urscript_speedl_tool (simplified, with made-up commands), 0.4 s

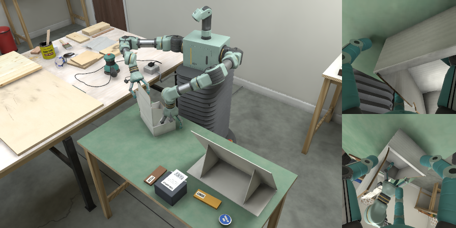R -238 1096 1610, 26 79 -55, 83 11 55, 82, tips 0 -49 147, 43 25 147, -42 25 146. L -47 1215 1448, 3 100 9, -86 7 -50, 104, tips 0 59 147, 52 -30 147, -52 -30 147. Base. Camera 1236, -3 62 79, 100 4 0

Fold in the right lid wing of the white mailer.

right: speedl(in_tool([-0.035, 0.099, 0.027, 0.24, 0.28, 0.08]), a=5)
right: rq_move(109)
right: set_thumb([0.000, 0.000, 0.000])
right: set_index([0.000, 0.000, 0.000])
right: set_middle([0.000, 0.000, 0.000])
left: speedl(in_tool([0.001, -0.002, 0.000, 0.00, 0.00, 0.00]), a=5)
left: rq_move(45)
left: set_thumb([0.000, 0.002, -0.002])
left: set_index([0.000, 0.000, 0.000])
left: set_middle([0.000, 0.000, 0.000])
set_base([0.000, 0.000, 0.000])
